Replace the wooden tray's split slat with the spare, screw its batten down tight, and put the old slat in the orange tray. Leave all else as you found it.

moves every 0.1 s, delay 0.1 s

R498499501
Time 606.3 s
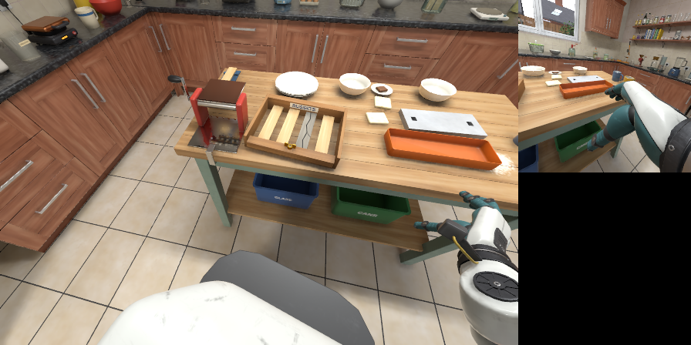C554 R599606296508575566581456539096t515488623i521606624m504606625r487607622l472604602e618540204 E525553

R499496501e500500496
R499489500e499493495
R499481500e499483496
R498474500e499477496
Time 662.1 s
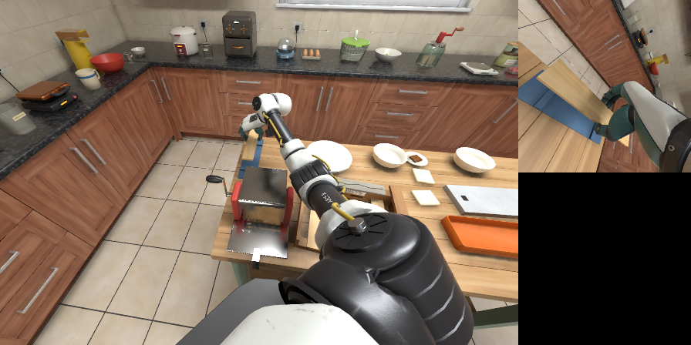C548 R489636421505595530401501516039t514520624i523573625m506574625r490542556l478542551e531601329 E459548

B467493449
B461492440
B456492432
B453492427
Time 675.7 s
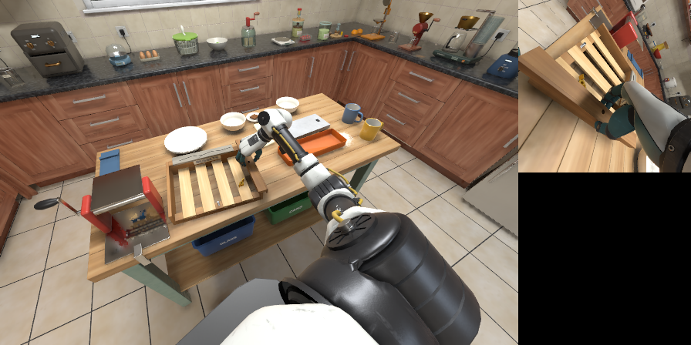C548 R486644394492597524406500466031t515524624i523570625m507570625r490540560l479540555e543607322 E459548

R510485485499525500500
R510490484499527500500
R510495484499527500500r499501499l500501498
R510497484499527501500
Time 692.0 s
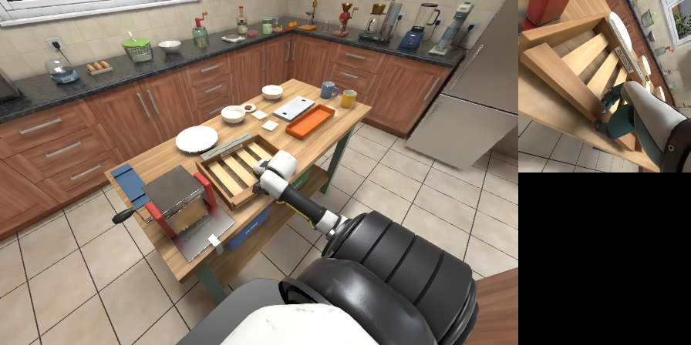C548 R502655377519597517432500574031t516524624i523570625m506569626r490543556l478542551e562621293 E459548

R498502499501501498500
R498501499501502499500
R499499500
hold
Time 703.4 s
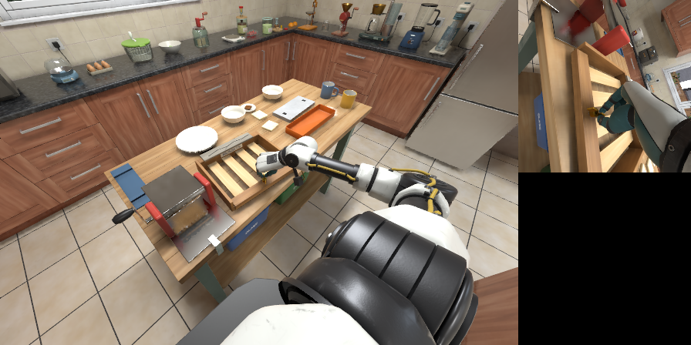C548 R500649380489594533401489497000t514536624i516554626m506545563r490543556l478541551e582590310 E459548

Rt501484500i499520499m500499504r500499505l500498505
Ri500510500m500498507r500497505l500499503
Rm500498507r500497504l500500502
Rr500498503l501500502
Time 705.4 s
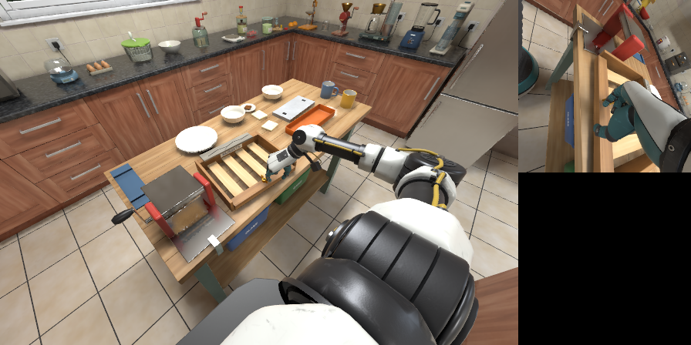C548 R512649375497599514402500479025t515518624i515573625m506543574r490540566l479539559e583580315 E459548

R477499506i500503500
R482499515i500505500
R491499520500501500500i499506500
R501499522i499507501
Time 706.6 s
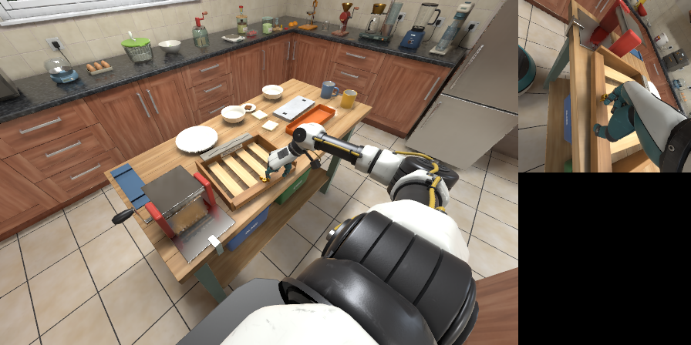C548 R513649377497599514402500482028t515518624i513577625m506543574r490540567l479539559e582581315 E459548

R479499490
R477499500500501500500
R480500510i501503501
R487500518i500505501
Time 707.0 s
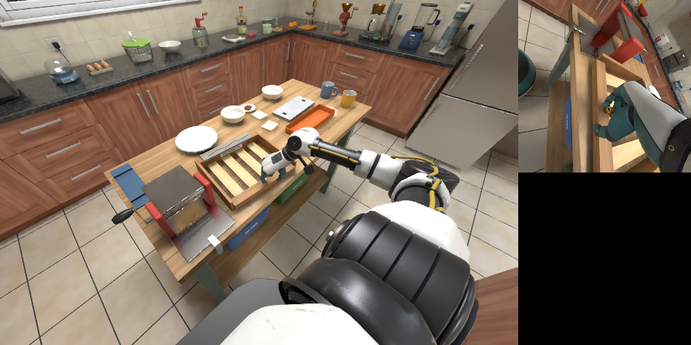C548 R508649373498599514402500482024t515518624i515571625m506543574r490540567l479539559e581587314 E459548

R496499522i500506501
R506499521500501500500i499507500
R515499516i499504500
R522499507i498501500
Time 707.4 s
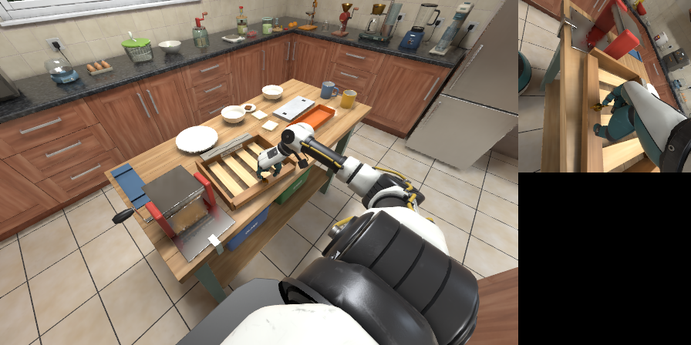C548 R505649381497599513402500483028t515518624i516577626m506543574r490540567l479539559e572597315 E459548

R523498496i498497500
R520499486501501499500
R510499479i501492499
R500498475i502492499
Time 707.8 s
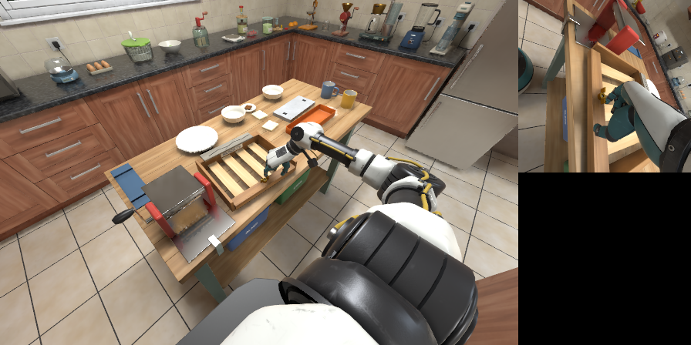C548 R513650380498599514401500484030t515518624i513582626m506543574r490540567l479539559e580587314 E459548

R489499477499500500500i502493499
R481499485
R477499496500501500500i501500501
R478499506i501502501
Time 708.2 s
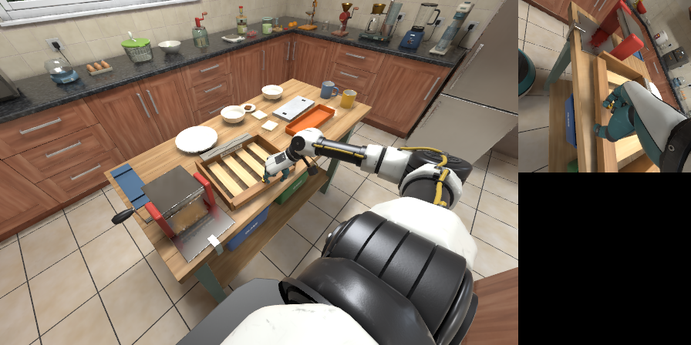C548 R510650373498599514401500484025t515518624i515571624m506543574r490540567l479539559e583580314 E459548

R484499515i500504501
R492500521i499505501
R502499522500501500500i499506501
R512499519i498506500
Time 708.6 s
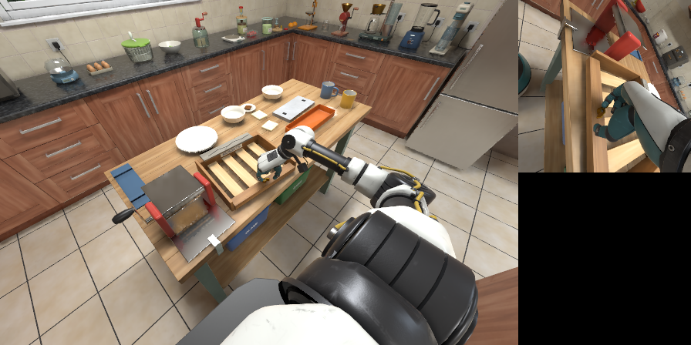C548 R504650377498599514401500485024t515518624i517571625m506543574r490540567l479539559e575596313 E459548

R520499511
R523499501
R521498491i500496500
R515498482501501499500i500494500
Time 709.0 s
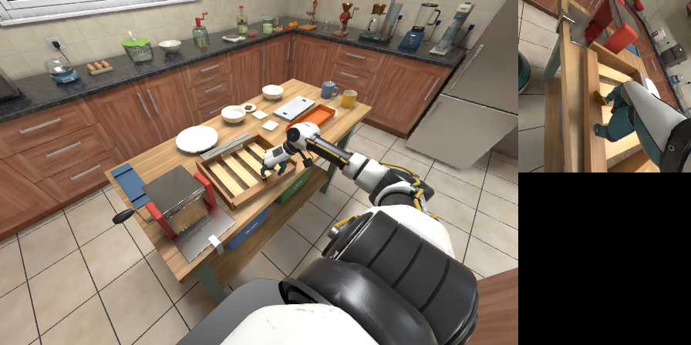C548 R509650382498599513401500486030t515518624i515582625m506543574r490540567l479539559e577592315 E459548

R504499477i501492500
R493499476i502492500
R485499481499500500500i502495500
R479499490
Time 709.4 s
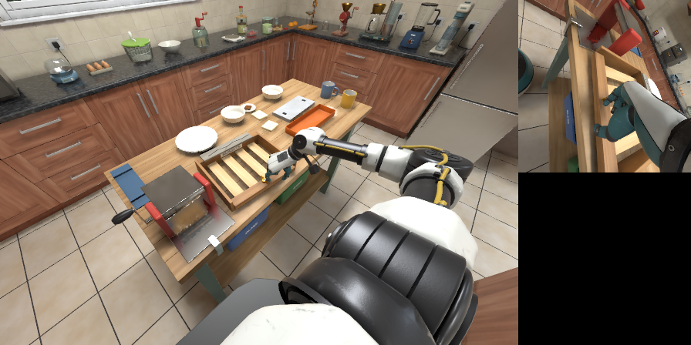C548 R512650375499599514401501487026t515518624i514574625m506543574r490540567l479539559e584577315 E459548

R478499502
R482499512500501500500i500503500
R488499514i500504500
R494499509i499505501
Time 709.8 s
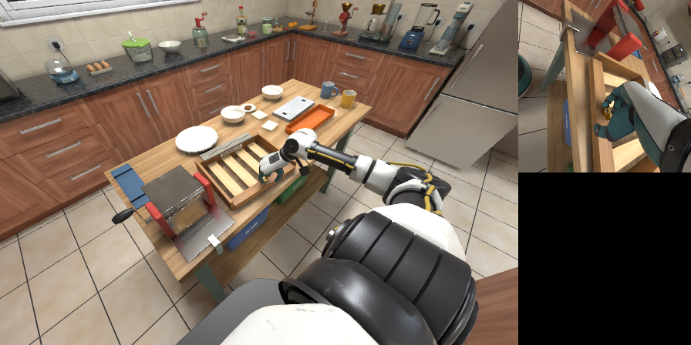C548 R505650375498599513401500488024t515518624i516571625m506543574r490540567l479539559e579591313 E459548

R498499504501500500500i499506501
R500499501i499505501
Ri499504500
Rt500506500i499496500
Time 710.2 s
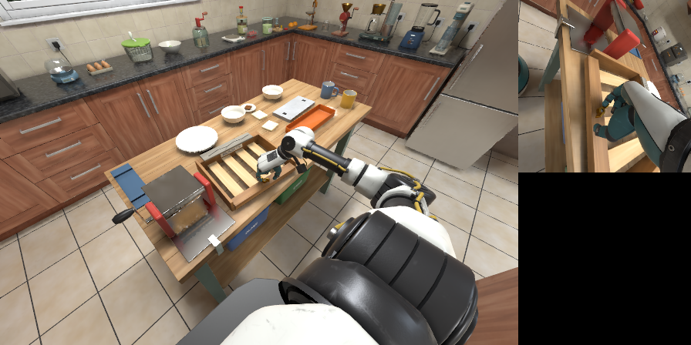C548 R504650377499599514401500488026t515518624i516575626m506543574r490540567l479539559e576595313 E459548

R498499500500499500500t500511501i499493500
R496499500500498500500t500502500i500497499r500500499
R494499500500497500500t500506499i500490498m500500499r500501498l500500499
R494500500500497500500t501511497i501485497m500500497r500500497l501500497
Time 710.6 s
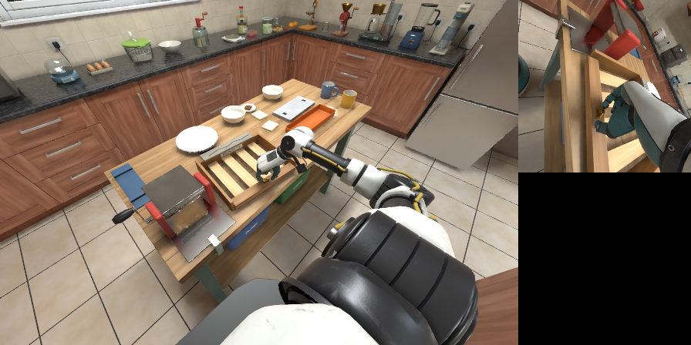C548 R503650377498599514401500486018t515525625i515572626m506543574r490540566l479539559e575596313 E459548

R494500500500497500500t501515497i501484497r500500497
R495499500500499500500m500500497r500500497l501501497
R497498499499508499500t501508498i501491498m500500497r500500497l501500497
R498498499497518499500t502507498i501492498m500500497r500500497l500500498
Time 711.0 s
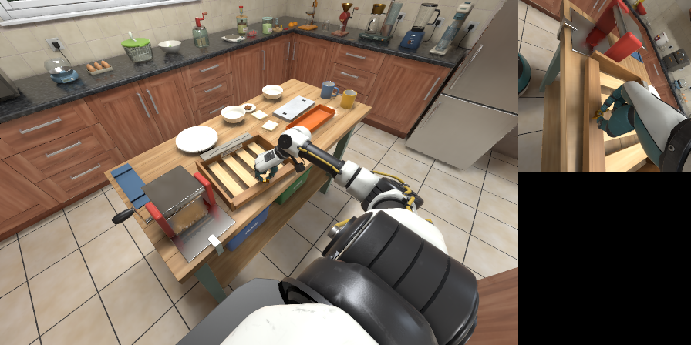C548 R501651377497599513402500483003t515533622i516560624m506543571r490540563l479539557e572599313 E459548

R499498499496527500500t501504499i500495499m500500497r500500497l500500498
R499498500495531501500t501499501i499501501m500500497r500500497l500500498
R499498500494534501500t501498501i499503501m500501498r500501498l500501499
R499499501493535502500t502499501r500502500
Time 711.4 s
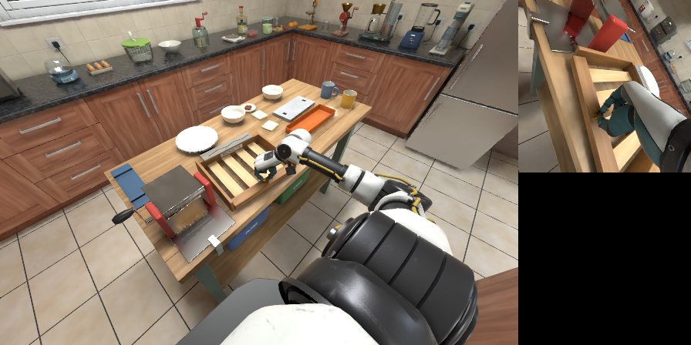C548 R501650377501600508401500517002t514534623i516559624m506543567r490540559l479539554e576598310 E459548

R500499501494536503500i500501500m500501501l500501501
R500499501494536504500t503499500i500502500m500500502r499501502
R500499500495535504500t502499500m500500503l500500502
R500499500495534505500t502498501i499503501m500499503r500499502l500499502
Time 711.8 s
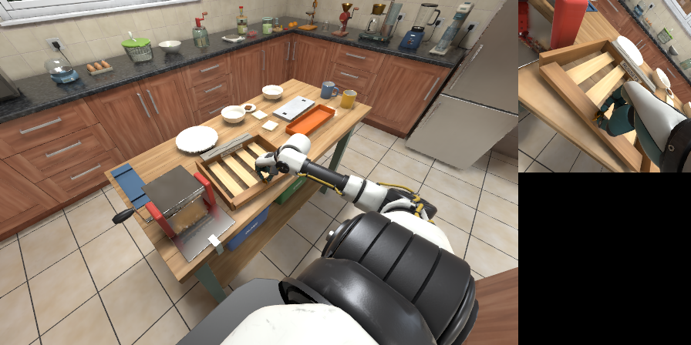C548 R501650377499600498422500562005t513532624i516560624m506544567r490542559l479540554e577601306 E459548

R501499500496533505500m500500503r500499502l501499502
R501500500497531505500i499503501r500499503l501499502
R501500499498530505500m500500502
R501500499499528505500t504499500l500500502
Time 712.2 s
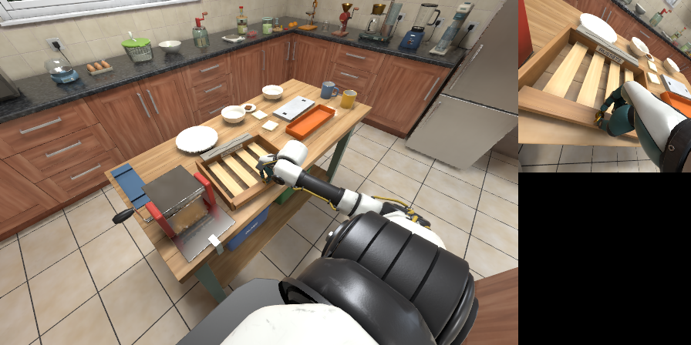C548 R501650377490599495453500588006t512531624i516561625m506544570r490541562l479539556e574608301 E459548

R501500499499527505500m500500502r500500501
R501500499499525504500r500500501
R501500499499523504500
R501500499500521504500
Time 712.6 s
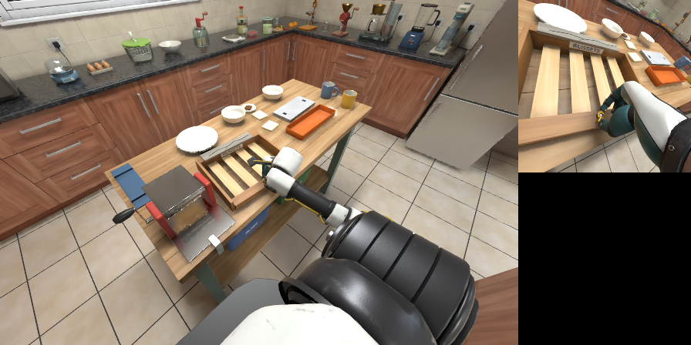C548 R501650377481598498490500599006t509531623i517561625m507544572r490540564l479539558e568617295 E459548

R501500499500519503500
R501500498500516502500t507499501i498504500r500500501
R501500498500511501500
R501500498500507501500i498502500
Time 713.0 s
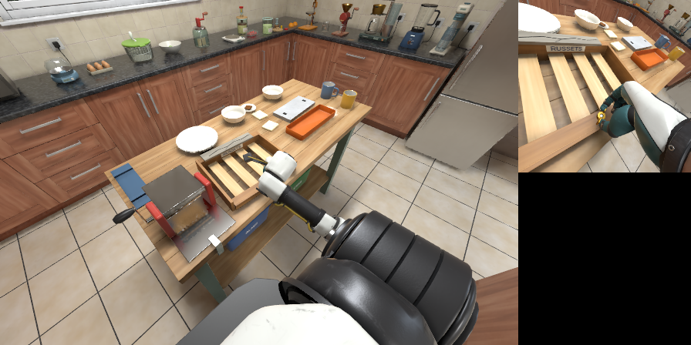C548 R501650377476597505520500598007t508531623i517562625m506544573r490540564l479539558e561623291 E459548

hold
R501500499499502500500
hold
hold
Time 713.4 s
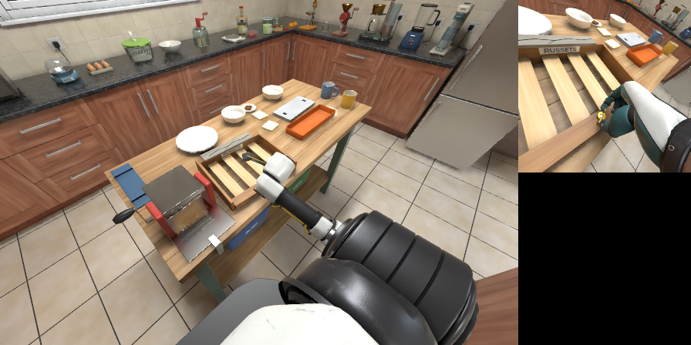C548 R501650377475597507525500597008t507530623i517563625m507544573r490540565l479539558e559624290 E459548

hold
R500498499500500500500
hold
hold
hold
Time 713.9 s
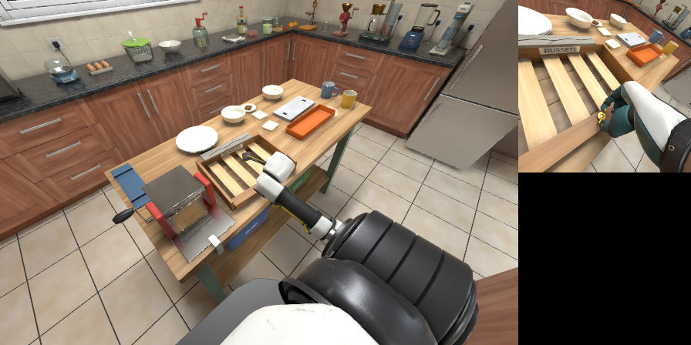C548 R501650377475597507525500597008t507530623i517563625m507544573r490540565l479539558e559624290 E459548

R501499498500497500500t508499501m500500501l500500501
R502500498500491500500t508496501i498505501
R502499499499483500500t508493501i498508501r500500501
R502495499499479499500t507491501i498510500m500500501
R501481500500479500500t506492501i498509500
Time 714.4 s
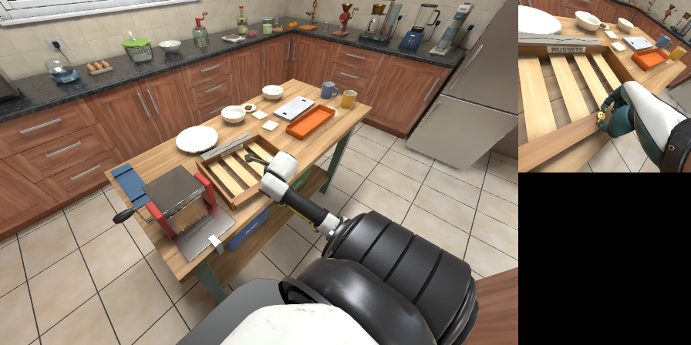C548 R502650377474597503513500599011t510528624i516564625m507544573r490540565l478539559e566620292 E459548

R498467502500482500500t503494500i498507500
R488464511501484496500t501498500i499503500
R477470521503487493500i501500500
R468481530504488491500t499501500i500499500
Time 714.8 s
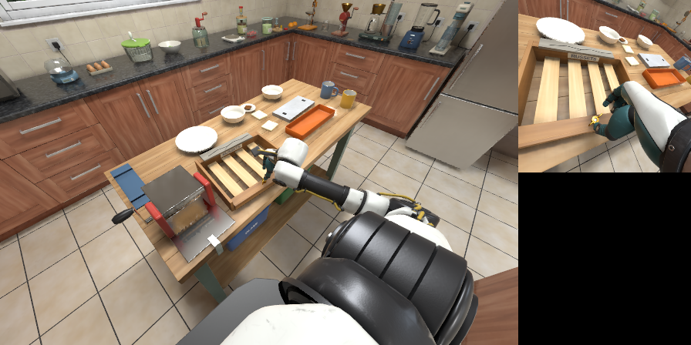C548 R500640379477597498487499599024t516520624i514574625m507544574r490540566l478539559e576605303 E459548

R464491535505488488500i500498500
R461498538505487487500i500499500
R459500541506486486500
R459500543507486486500
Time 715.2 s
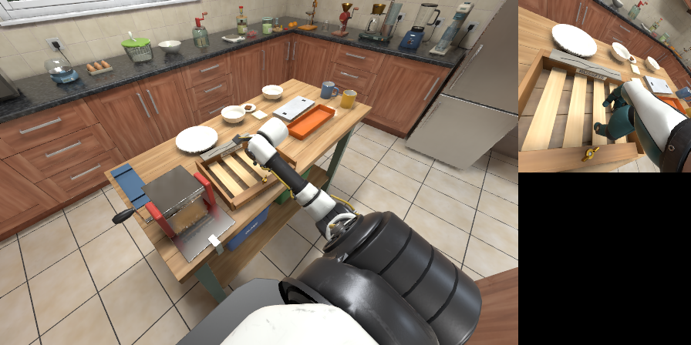C548 R488636393492600500469497595023t515521624i515573625m507544574r490540566l478539559e543620309 E459548

R458500543507486486500
R459499542507486486500
R463499538507487487500
R468499534507489488500
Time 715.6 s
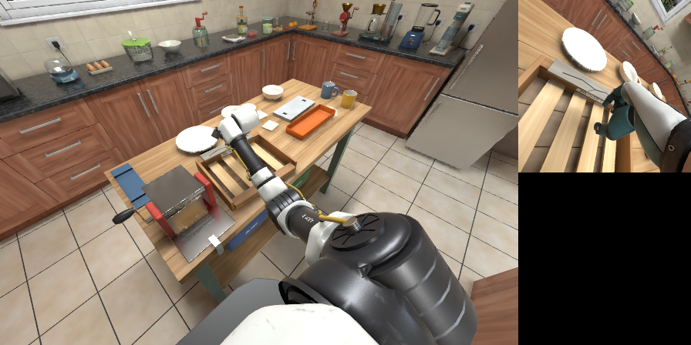C548 R474636409508599507452498588023t515521624i515573625m507544574r490540566l478539559e511613318 E459548

R475500527506491490500
R482499519504494493500
R492499510503497497500
R499499503502499499500
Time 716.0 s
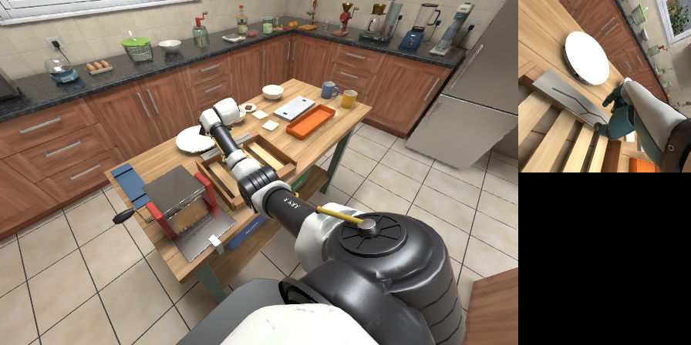C548 R461636423522596516439501579023t515521624i515573625m507544574r490540566l478539559e496599324 E459548

R502500499
R501499498
hold
hold
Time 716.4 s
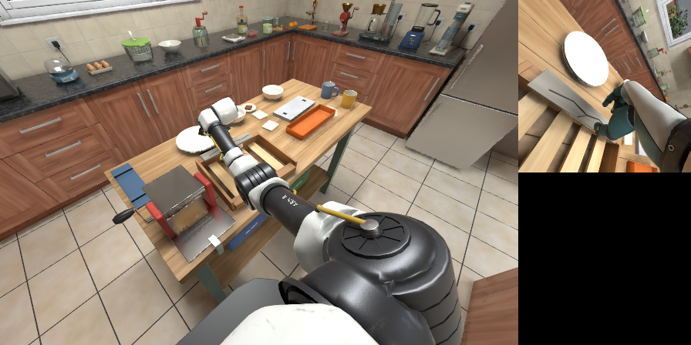C548 R460636425523596518438501578023t515521624i515573625m507544574r490540566l478539559e495597325 E459548

hold
Rt500496501i500506501m499500505
Rt500486502i502513502m499503522
Rt500475500i506526500m498525543
Rt501474498i507525498m499556544
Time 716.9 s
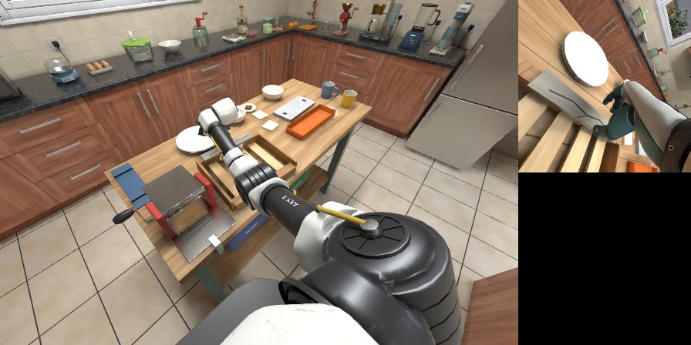C548 R460636425523596518438500578037t514512626i516583627m506544589r490540566l478539559e495598325 E459548

Rt501480497i506516498m500553527
Ri504508498m502537507
Rt500496499m502516499
hold
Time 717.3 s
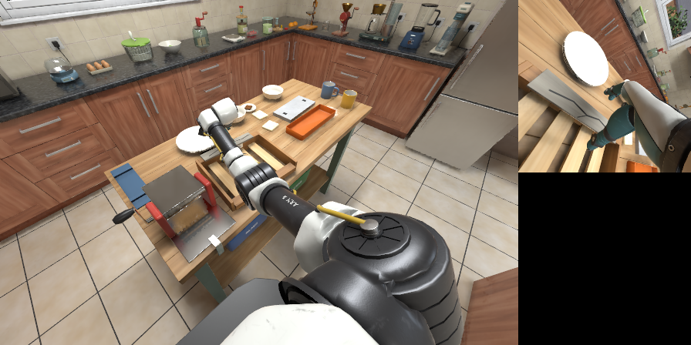C548 R460637425523596518438500578096t515488623i524604625m505601626r490540566l478539559e495598325 E459548

R500499498t500506502i500493501m501492500
R500503498501499499500t500512501i500488500m500487500
R499508497i500490500m500487500
R499513497502499498500t500511500i500495498m500488500
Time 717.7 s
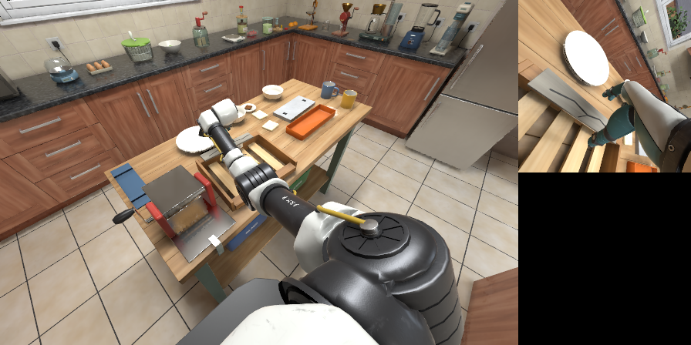C548 R460638425524595519437500578083t515496625i524594627m506595625r490540566l478539559e495598324 E459548

R499515497t500511500i500492499m500488500
R500515498t500512500i500489500m500495500
R500513498t500505500i500494500m500495500
R500509498t500503500i500496500
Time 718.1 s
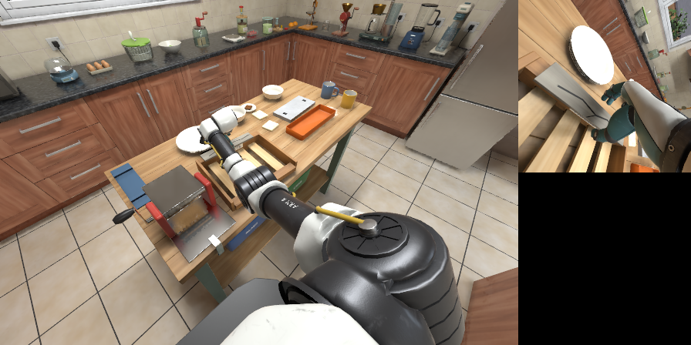C548 R460644424525595520437500578059t515510625i524584625m506584625r490540566l478539559e494599323 E459548

R500506498m500498500
Rt500509500i500495500m500496500r500500498l501500499
R500500498t500504500i500495500m500495500r500499500l501500500
Rt500504500i500495500m500495500r500500501
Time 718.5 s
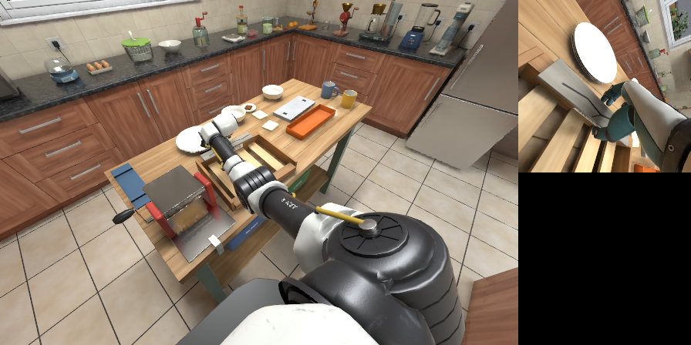C548 R460647424525595520437500578054t515512625i524581625m506581625r490540566l478539559e494599323 E459548

Rt500504500i500495500m500495500r500500501l500500501
Ri500495500m500495500
Rt500504500i500495500m500495500
Ri500499500m500498500
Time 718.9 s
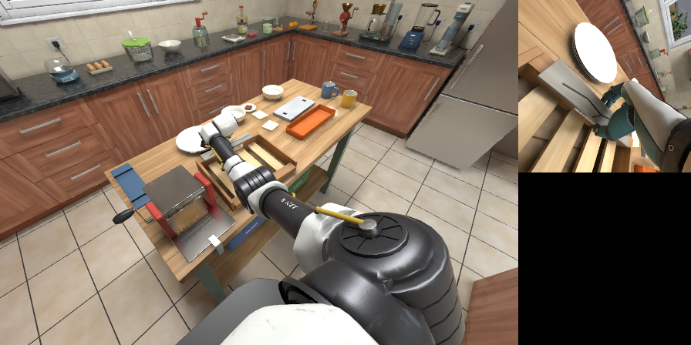C548 R460648424525595520437500578042t515517625i524574625m506574626r490540566l479539560e494599323 E459548

Rt500512498i499496499m500496498r500500498l500500498
Rt501520495i499493498m500493497r500500497
Rt501521495i499491498m500491497r500500497l501500497
Rt501520495i499489498m499489497r500500497
Rr500500497l501501498
Rr500500497l501501498
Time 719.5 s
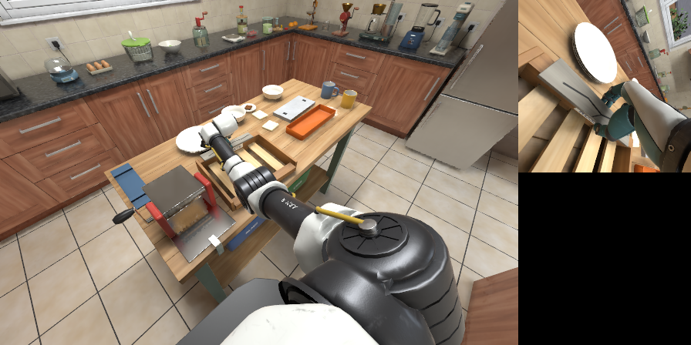C548 R460648424525595520437500578040t515519624i523574625m506574625r490540562l479539556e494599323 E459548

R500497498r500500497l500500498
Rl500500498
R500497498r500501497l500500498
hold
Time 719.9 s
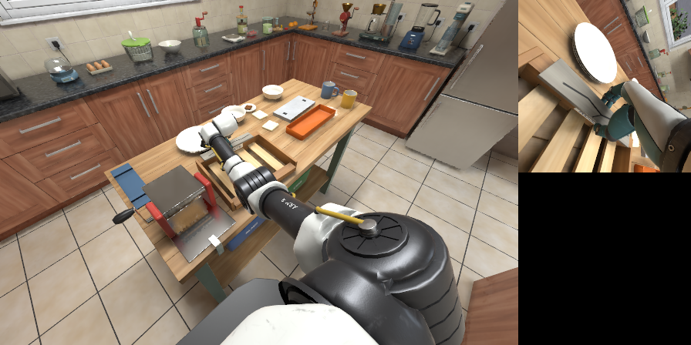C548 R460648424525595520437500578040t515519624i523574625m506574625r490540559l479540554e494599323 E459548

Rl500501498
hold
R500490498r499501499
R501479498
R510470499
